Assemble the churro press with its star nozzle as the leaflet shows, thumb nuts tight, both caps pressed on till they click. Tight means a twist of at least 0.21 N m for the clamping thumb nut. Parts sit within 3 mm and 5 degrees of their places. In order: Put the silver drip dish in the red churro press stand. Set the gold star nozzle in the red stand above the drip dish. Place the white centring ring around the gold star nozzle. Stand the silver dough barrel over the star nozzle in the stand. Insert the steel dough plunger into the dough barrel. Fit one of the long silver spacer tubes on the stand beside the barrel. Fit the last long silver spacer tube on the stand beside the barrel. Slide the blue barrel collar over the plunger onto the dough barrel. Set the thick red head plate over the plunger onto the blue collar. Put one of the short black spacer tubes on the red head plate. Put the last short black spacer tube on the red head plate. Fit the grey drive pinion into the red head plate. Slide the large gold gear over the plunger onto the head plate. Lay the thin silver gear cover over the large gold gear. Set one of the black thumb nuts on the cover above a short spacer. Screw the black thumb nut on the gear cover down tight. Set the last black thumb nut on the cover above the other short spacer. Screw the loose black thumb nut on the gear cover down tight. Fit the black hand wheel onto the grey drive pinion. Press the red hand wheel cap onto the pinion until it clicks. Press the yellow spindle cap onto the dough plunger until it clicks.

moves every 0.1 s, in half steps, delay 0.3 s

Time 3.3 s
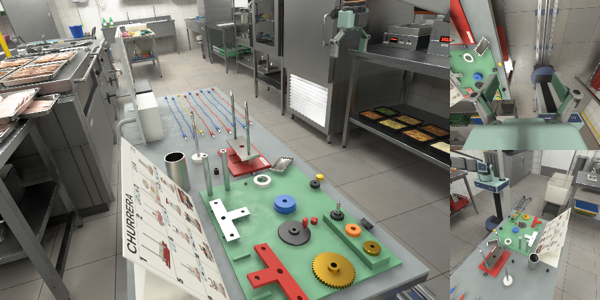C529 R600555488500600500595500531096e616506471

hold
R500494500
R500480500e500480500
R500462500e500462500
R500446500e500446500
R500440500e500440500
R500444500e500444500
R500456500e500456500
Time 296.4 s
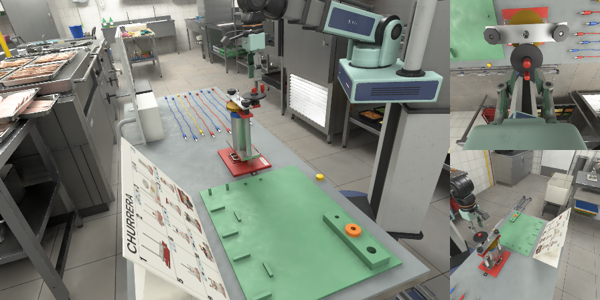C529 R523562486500600500468500595043e544514497

R579592426
R581600425
R581602425
R581602425499498498500
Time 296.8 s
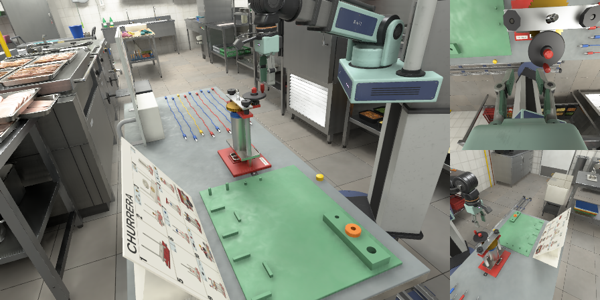C529 R533567476500600500468500595042e552515490

R581602425
R581602425
R582602427
R580602428
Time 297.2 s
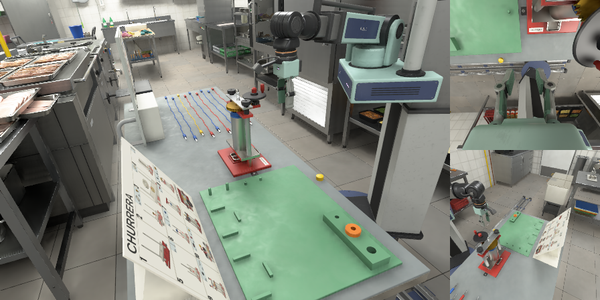C529 R546584464500600501468499595042e564529480

R578604429
R572610434
R564618442
R547620458
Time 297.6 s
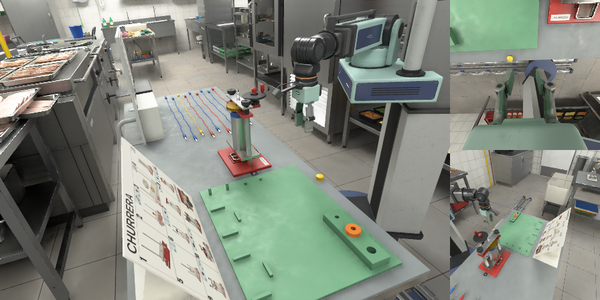C529 R559600452500600501467499595042e574542471

R530616474
R514596487
R507570495
R503540497
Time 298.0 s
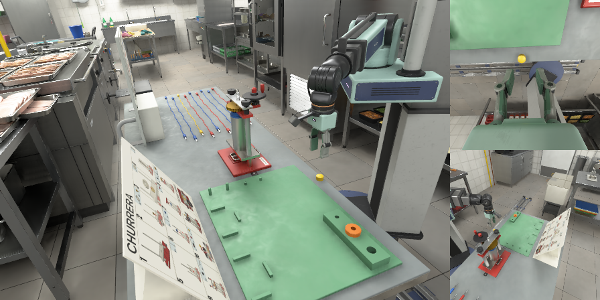C529 R568619443500600501467499594042e583557463

hold
hold
hold
hold
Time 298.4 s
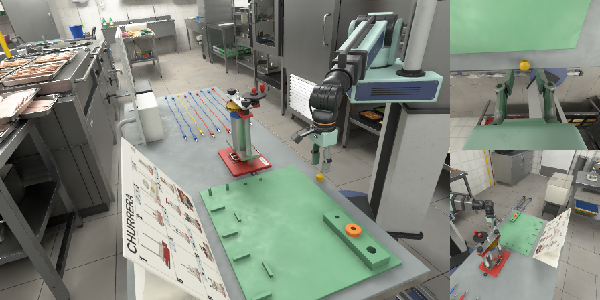C529 R570630442500600500467500594042e584568461

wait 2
R501508502
R501520502
R501536502
R500546500
R500546500499498503500
R500538500
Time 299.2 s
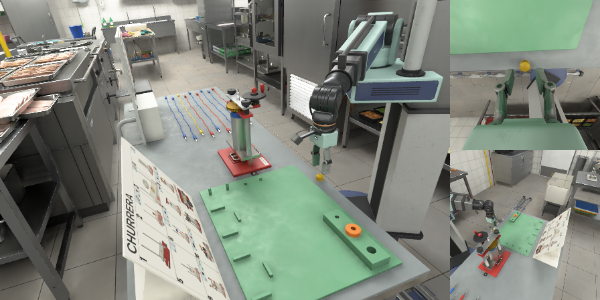C529 R570631442501600500467500594042e584569461

R500524500
R500512500500500500500
hold
R500500500500500500460
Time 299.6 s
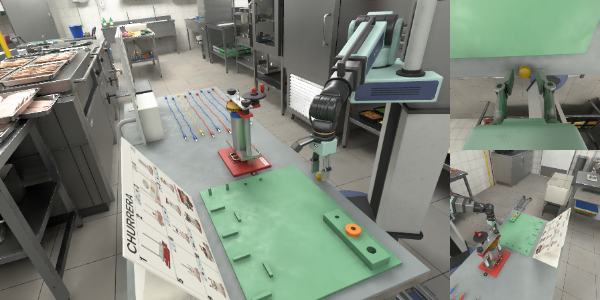C529 R570638442500600500467500594042e584575461

R500500500500500500460
R500500500500500500460
R500500500500500500469
hold
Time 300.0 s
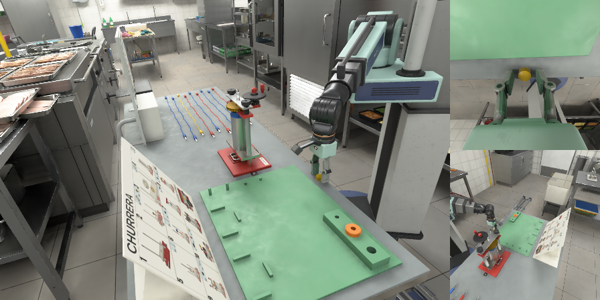C529 R570640442500600500467500594042e584576461

hold
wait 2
R500486500
R500468500
R500434500
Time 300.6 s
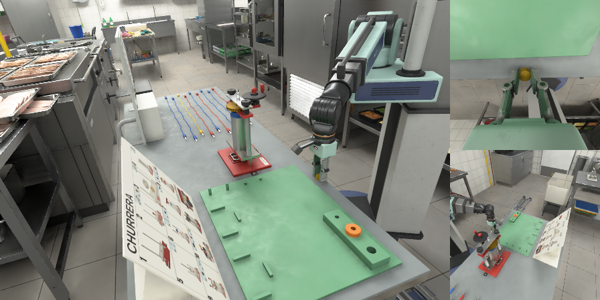C529 R570640442500600500467500594022e584576461

R498404501
R493378505
R487362510
R471358519
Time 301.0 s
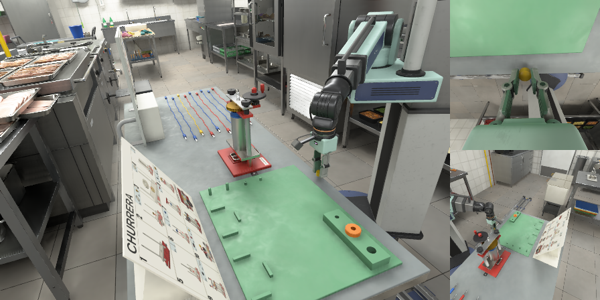C529 R570634442500600500467500594022e584573462

R456360528
R437370541
R422382551502502499500
R408396560
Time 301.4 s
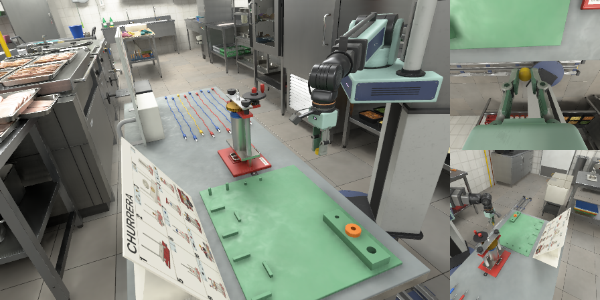C529 R567612444500600500467500594022e583556463

R400406565
R394412568
R391414569
R389414570
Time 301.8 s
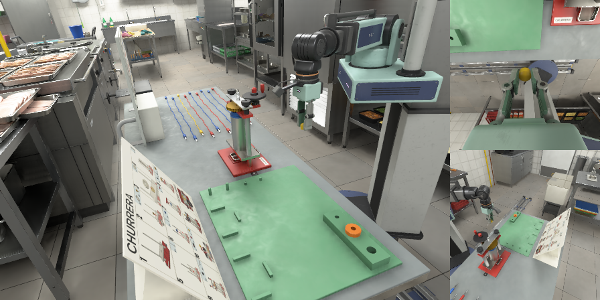C529 R555594452500600500467500594022e574540469

R389416570500502500500
R391416569
R391416569
R391416569
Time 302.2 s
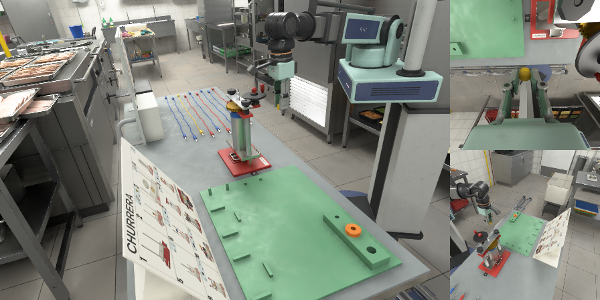C529 R538580463500600500467500595022e559529477

R392418569
R402430565
R415450555
R442480538
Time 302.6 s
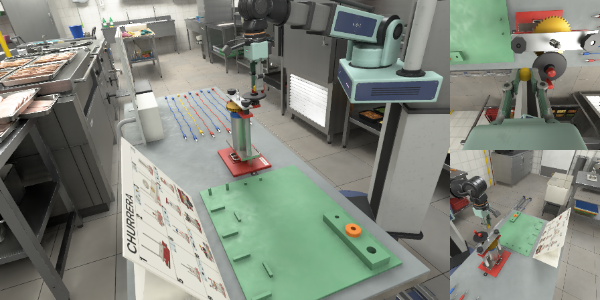C529 R521566474501600499468501595022e543517485

R468506521
R488516507
hold
hold
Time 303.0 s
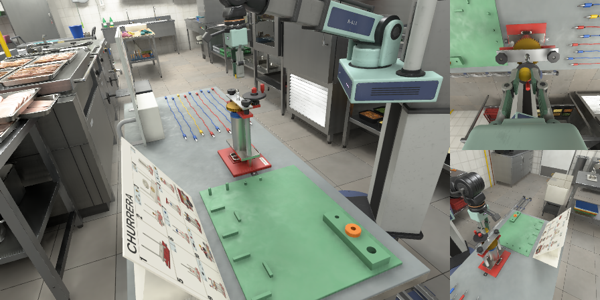C529 R508559482501600499468501595022e530509492

hold
hold
hold
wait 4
R500504500
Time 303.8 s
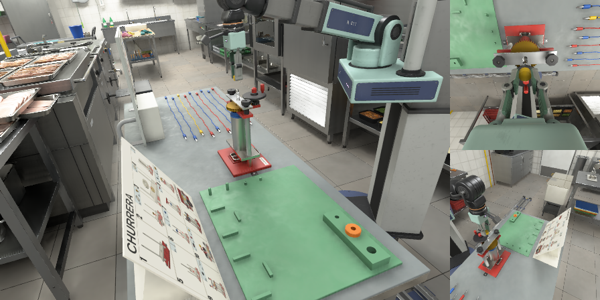C529 R507561482500600500468500595022e529511492

R500506500
R500510500
R500512500
R500514500
R500516500
R500516500
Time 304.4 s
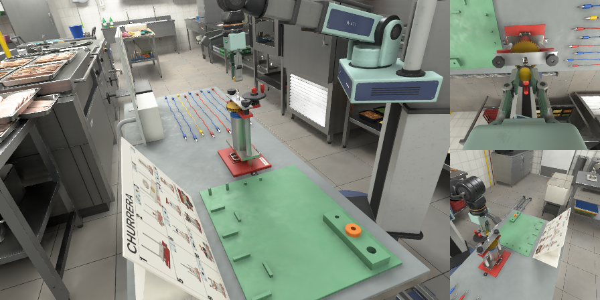C529 R507562482500600500468500595022e529511492

R500516500501500502500
R500516500
R500516500
R500514500
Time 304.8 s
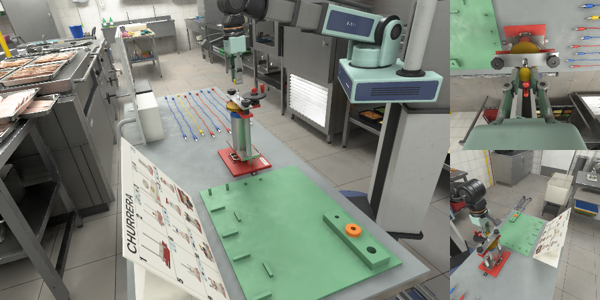C529 R507564482500600500468500595022e529513493

R500514500
R500514500
R500516500
R500516500
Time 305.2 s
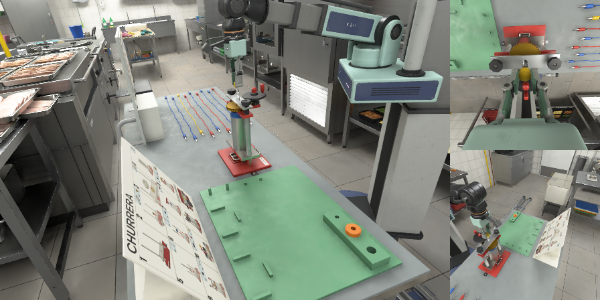C529 R507567483500600500468500595022e530515492

R500516500
R500514500
R500516500
R500516500
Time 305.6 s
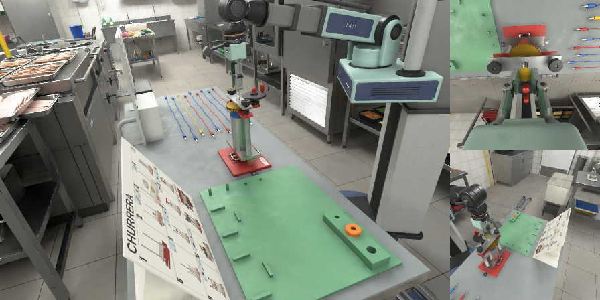C529 R507569482500600500468500595022e530517492

R500514500
R500514500
R500518500
R499500498
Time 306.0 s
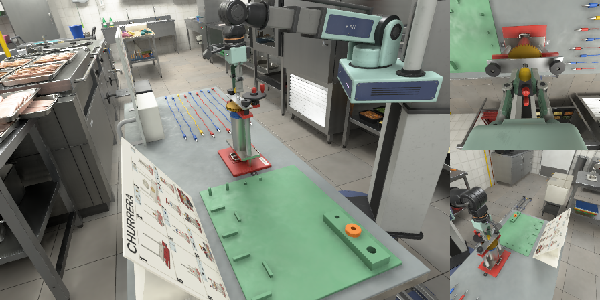C529 R507571483499600500468500595022e530520492

R500500500
hold
hold
hold
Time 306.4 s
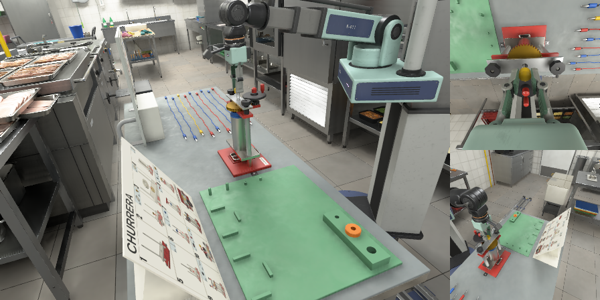C529 R507572482499600500468499595022e530520492

hold
R500498500
R500494500
R500492500
R500490500
hold
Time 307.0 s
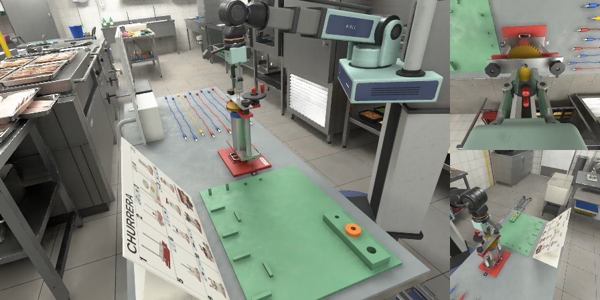C529 R507572483499600500468500595022e530520492

hold
hold
hold
hold
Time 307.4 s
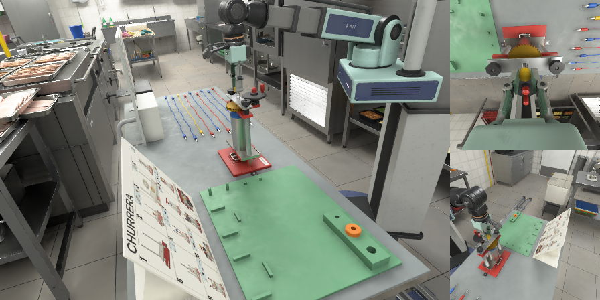C529 R507570483500600500468500595022e530519493

R500502500
R500506500500500500511
R500508500
hold
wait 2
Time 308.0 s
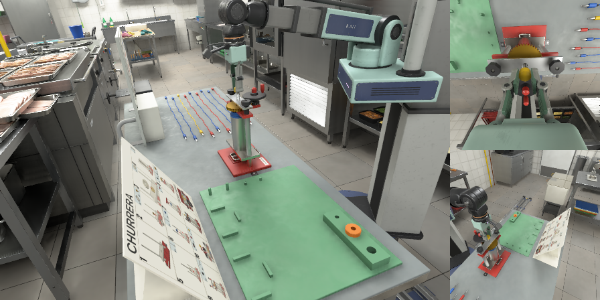C529 R507571483500600500468500595026e530519493

hold
R500490500
R502476499
R504450500
R512430503500500500540
R533418512500500500540
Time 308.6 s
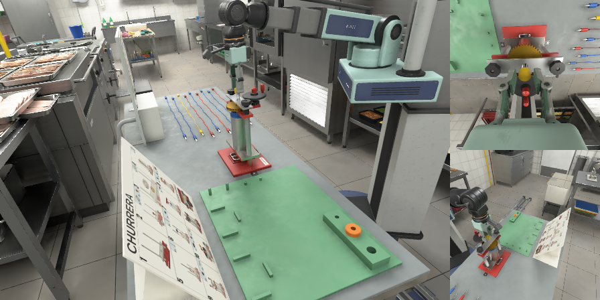C529 R507571483500600500468500595034e530519493

R557414521500500500540
R575424526500500500540
R580438528500500500522
R567456523
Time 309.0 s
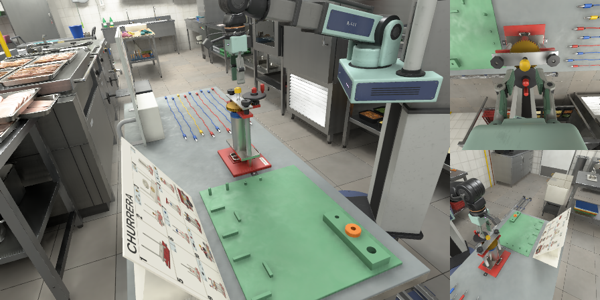C529 R509562483499600500468500595051e531512493

R547472517
R526484509
hold
hold
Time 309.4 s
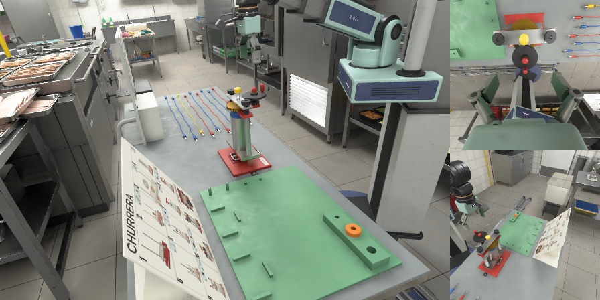C529 R520551487499600500468500595096e542503497

hold
hold
hold
hold
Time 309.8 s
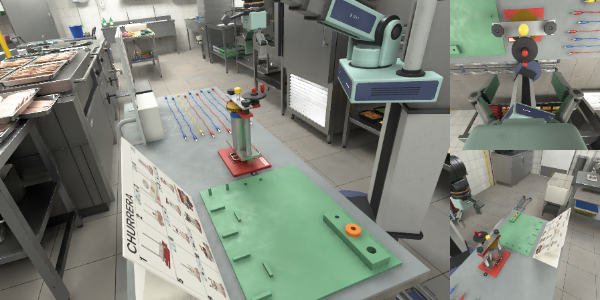C529 R524549488499600500468500595096e545501498

hold
hold
hold
hold
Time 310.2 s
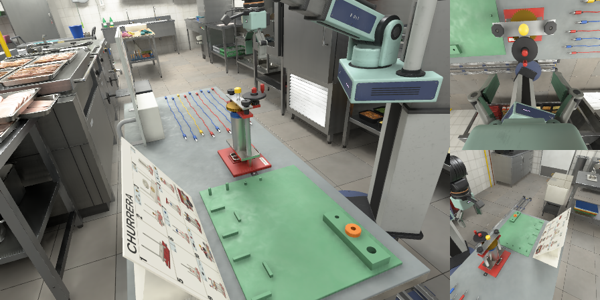C529 R524549488499600500468500595096e545501498

hold
hold
hold
hold
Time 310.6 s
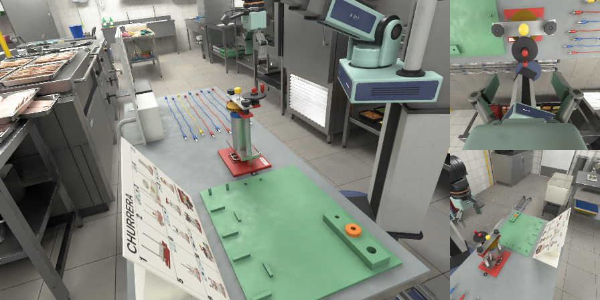C529 R524549488499600500468500595096e545501498

done
